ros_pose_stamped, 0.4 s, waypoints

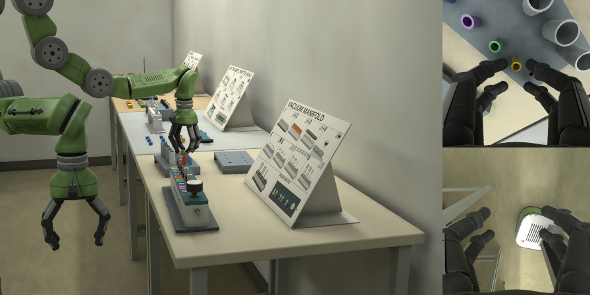R 367 -461 934, 0 0 -100, -96 -27 0, 68, tips 18 -42 146, 18 42 146, -18 42 146, -18 -42 147. L 514 424 907, 0 0 -100, -88 47 0, 23, tips 19 19 147, 18 -19 147, -18 -19 147, -18 19 147. Base. Camera 680 -1531 1384, -2 97 -23, 100 2 0
right_pose: {position: {x: 0.3669, y: -0.4610, z: 0.9344}, orientation: {x: 0.797, y: -0.604, z: 0.000, w: 0.002}}
right_gripper: {position: 0.0677}
right_thumb: {thumb_x: 0.0184, thumb_y: -0.0421, thumb_z: 0.1464}
right_index: {index_x: 0.0184, index_y: 0.0416, index_z: 0.1463}
right_middle: {middle_x: -0.0184, middle_y: 0.0420, middle_z: 0.1462}
right_ring: {ring_x: -0.0184, ring_y: -0.0417, ring_z: 0.1466}
left_pose: {position: {x: 0.5137, y: 0.4241, z: 0.9066}, orientation: {x: 0.513, y: -0.858, z: 0.002, w: 0.002}}
left_gripper: {position: 0.0226}
left_thumb: {thumb_x: 0.0187, thumb_y: 0.0194, thumb_z: 0.1469}
left_index: {index_x: 0.0184, index_y: -0.0192, index_z: 0.1468}
left_middle: {middle_x: -0.0184, middle_y: -0.0194, middle_z: 0.1467}
left_ring: {ring_x: -0.0184, ring_y: 0.0194, ring_z: 0.1467}
base: {forward: 0.0000, left: 0.0000, turn_left: 0.000}

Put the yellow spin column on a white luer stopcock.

right_pose: {position: {x: 0.3667, y: -0.4612, z: 0.9343}, orientation: {x: 0.797, y: -0.604, z: 0.000, w: 0.002}}
right_gripper: {position: 0.0682}
right_thumb: {thumb_x: 0.0184, thumb_y: -0.0423, thumb_z: 0.1464}
right_index: {index_x: 0.0184, index_y: 0.0424, index_z: 0.1463}
right_middle: {middle_x: -0.0184, middle_y: 0.0423, middle_z: 0.1462}
right_ring: {ring_x: -0.0184, ring_y: -0.0424, ring_z: 0.1466}
left_pose: {position: {x: 0.5137, y: 0.4242, z: 0.9025}, orientation: {x: 0.514, y: -0.858, z: 0.002, w: 0.001}}
left_gripper: {position: 0.0228}
left_thumb: {thumb_x: 0.0187, thumb_y: 0.0192, thumb_z: 0.1469}
left_index: {index_x: 0.0184, index_y: -0.0199, index_z: 0.1468}
left_middle: {middle_x: -0.0184, middle_y: -0.0189, middle_z: 0.1468}
left_ring: {ring_x: -0.0184, ring_y: 0.0189, ring_z: 0.1468}
